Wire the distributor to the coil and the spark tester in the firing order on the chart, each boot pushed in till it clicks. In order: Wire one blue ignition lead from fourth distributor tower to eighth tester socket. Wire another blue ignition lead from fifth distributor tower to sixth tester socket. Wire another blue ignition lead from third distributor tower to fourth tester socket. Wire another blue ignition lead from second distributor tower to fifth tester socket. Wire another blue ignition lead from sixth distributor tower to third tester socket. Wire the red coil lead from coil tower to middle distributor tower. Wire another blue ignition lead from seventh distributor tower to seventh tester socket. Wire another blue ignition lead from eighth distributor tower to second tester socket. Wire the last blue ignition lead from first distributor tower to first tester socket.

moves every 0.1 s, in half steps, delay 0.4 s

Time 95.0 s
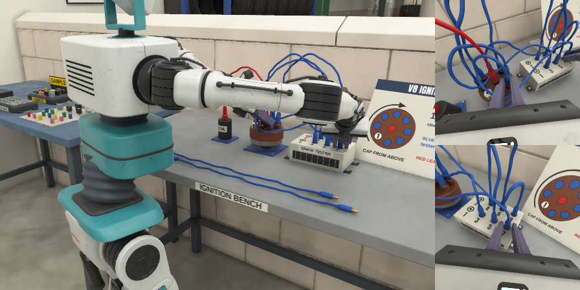C520 R601612546521566572596499473029e549548436 L547602581566559546557500418020e455541604

R496492493 L493494494
R495484482 L484486489
R492472471 L474476482e498480501
R490464462500500500504 L465468477500500500504e495474503
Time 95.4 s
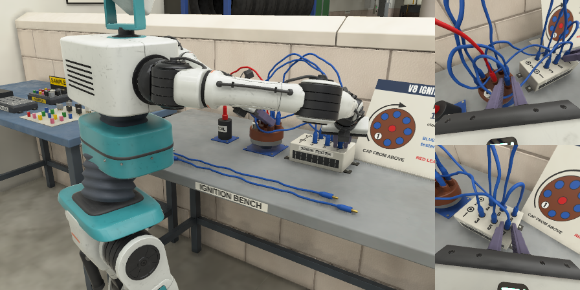C520 R600611546521566572596499473021e549547436 L547602580566560545557500418020e455540604

R487462459 L459466478e492478506
R484462460498498499500 L454468479501502504500e490478507
R480462455490488499500 L439472480501510513500e476470518
R476464447478478498500 L421480484500520523500e458462532
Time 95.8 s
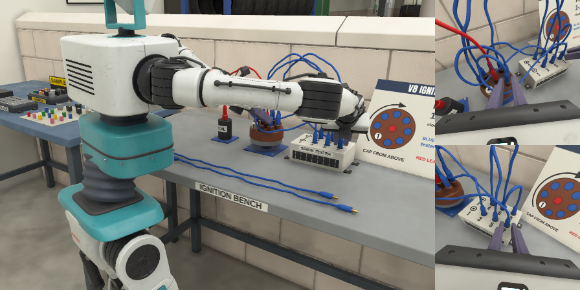C520 R599606540521566572596499473021e547545429 L542597577566559545556500417020e454537605

R471474448466468494500 L413492490499528531500
R469488456459464490500 L412504496500532537500
R471498463455462489500 L415514499501532542500
R473502465454460487500e515472535 L418518502504532545500
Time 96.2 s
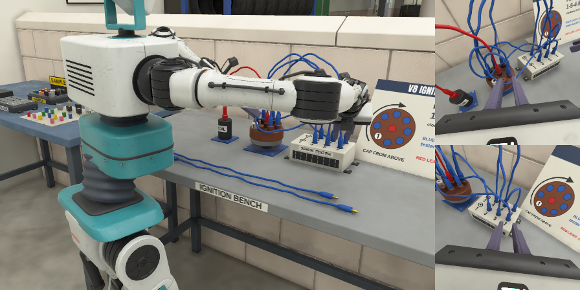C520 R594597528515574566599494484025e543542421 L526591572563567538547506412024e448530609

R472506467452460484500e514472537 L422522505505532547500
R473510469453462482500e514476539 L424522505505532549500
R473514471454464480500e512476539 L426524506507530550500
R475514472454464479500 L429522507507528550500
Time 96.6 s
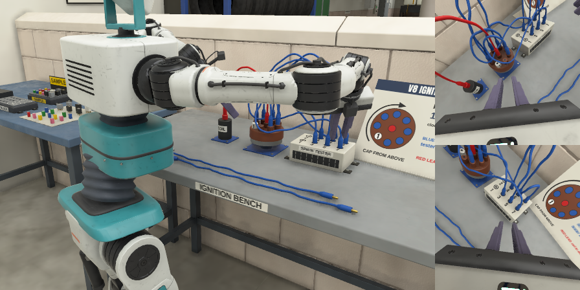C520 R588596521508589545598486512025e545537426 L510593572550582527524517404024e436525616

R475514472455466477500 L429524507508526552500
R475516472455470475500 L429524507507526554500
R473518471453472474500 L431524507507524554500
R472518473453474474500 L433524508507524554500
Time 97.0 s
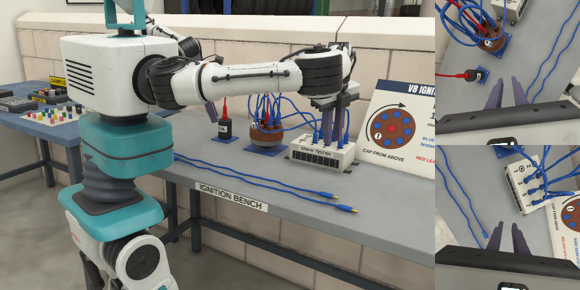C520 R582598514514598515588481544025e547532433 L493598573524595522493524403024e432522617

R472520473454478472500e508482560 L434524506507522554500
R471524471454480472500 L436526507507520554500e543512475
R471528471455484475500 L438528507506520552500e545504467
R473536469459488478500 L441532508505518549500e543506467
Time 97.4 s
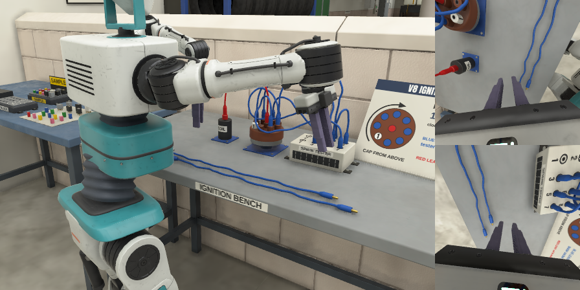C520 R576603507535592483570486570025e549529443 L476604575485595527462520410024e439524614

R482546470470492483500 L449536510503514540500e538510467
R491552474484496491500 L460538509502510530500e527508477
R500546479493500496500 L471536508502504515500e516512488
R504536485498500499500 L481532507
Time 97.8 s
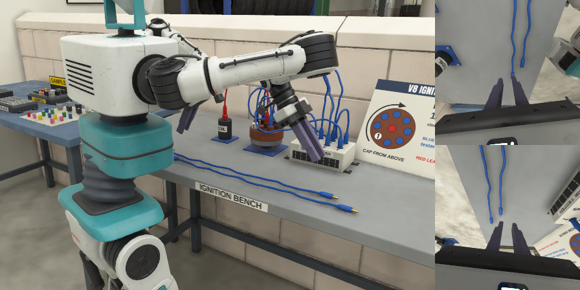C520 R571608502553576463560496580025e551528459 L464609576457584534446507416024e448526608

R504520495 L490520505500500500500
hold
hold
hold
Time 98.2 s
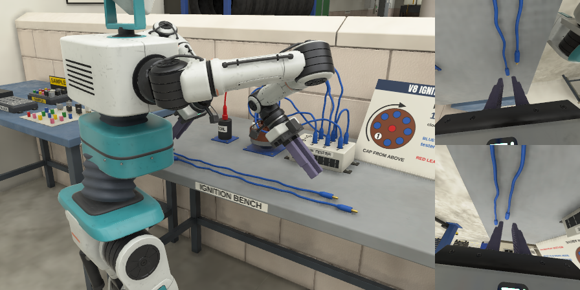C520 R570618497558570458558500581025e551533463 L457617578447576537442500418024e452529605

R513522489 L485524510500502500500
R526544481 L471548521
R527546479 L471550521500502500500
R523536484 L479538517
R516524488 L485528510
